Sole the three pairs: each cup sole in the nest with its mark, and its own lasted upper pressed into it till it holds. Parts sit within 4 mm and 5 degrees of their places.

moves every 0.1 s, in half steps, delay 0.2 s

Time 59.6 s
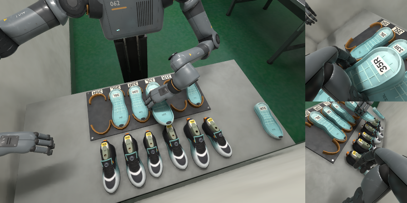C560 R396638282486599497597514519073t517502623i528591625m506591625r483591621e366588360 L503661343499600507596499529063t517492624i527413625m506413625r484410621e573635416

L390498489497502501500e436514452
L393500492e437508456
L392504494497500501500
L391514498496500501500
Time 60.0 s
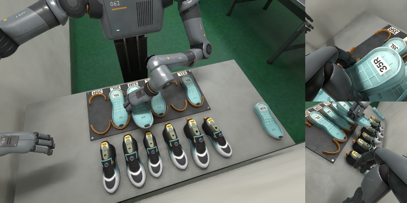C560 R396638282486599497597514519073t517502623i528591625m506591625r483591621e366588360 L479660340499600506596499528063t517492624i527413625m506413625r484410621e561638404

L392522501e443496462
L396528504e462478450
L399534507e461474452
L403544506
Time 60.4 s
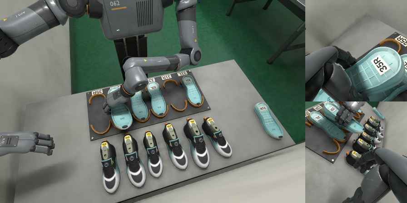C560 R396638282486599497597514519073t517502623i528591625m506591625r483591621e366588360 L452664339499600505596499528063t517492624i527413625m506413625r484410621e545636392

L407550507497500501500
L424554507
L448552504e461498496
L476534503e485496495
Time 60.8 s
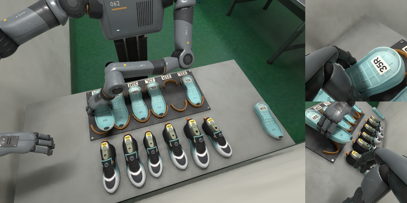C560 R396638282486599497597514519073t517502623i528591625m506591625r483591621e366588360 L432673341500600504596499528063t517492624i527413625m506413625r484410621e532635388

hold
hold
L502502501
L500504500
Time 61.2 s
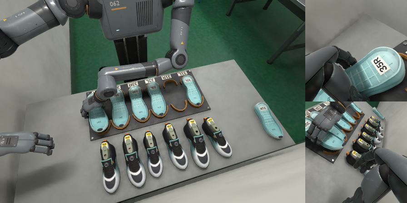C560 R396638282486599497597514519073t517502623i528591625m506591625r483591621e366588360 L427679341500600503596500528063t517492624i527413625m506413625r484410621e529634387

L501516504500504500500
L499528508498508499500
L498528512t504465494r500505500
L497522516500502500500
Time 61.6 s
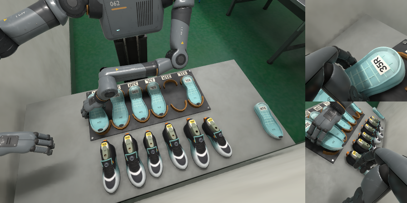C560 R396638282486599497597514519073t517502623i528591625m506591625r483591621e366588360 L427682342499600503597500526063t517492624i527413625m506413625r484410621e530635387

L496516518504500501500
L496512518506500502500
L498514508512500502500e497496495
L501514498514500502500e498488487
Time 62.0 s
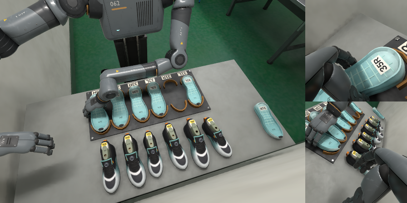C560 R396638282486599497597514519073t517502623i528591625m506591625r483591621e366588360 L426686345499600504597500524063t517492624i527413625m506413625r484410621e529636389

L501508498510500503500e501492492
hold
L501500503
hold
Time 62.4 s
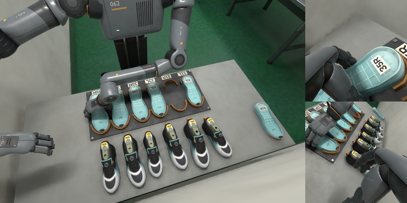C560 R396638282486599497597514519073t517502623i528591625m506591625r483591621e366588360 L426689345498599512597500524063t517492624i527413625m506413625r484410621e529634387

Lt502473496i499515499m500508499r500504500
Lt501491500i500505500m500503500r500501500e504496495
L499498502t500501500i500499500m500499500r500499500
L499496502t500501500i500499500m500499500r500499500
